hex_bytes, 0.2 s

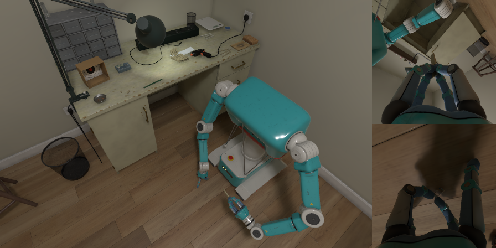R 138 1520 690, 0 100 0, 89 0 -45, 6, tips 0 -9 111, 81 0 120, 0 10 111, -85 0 118. L 272 1188 407, -61 -10 79, -13 99 3, 3, tips 0 8 122, 5 0 122, 0 -9 123, -5 0 123. Camera 1540, 0 77 64, 100 -1 0

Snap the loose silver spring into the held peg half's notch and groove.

7ED8177D97C07DF8C7FFF80080080080080080080080080080080080080A81C826800800800FFF800800800800800800800800800800800800
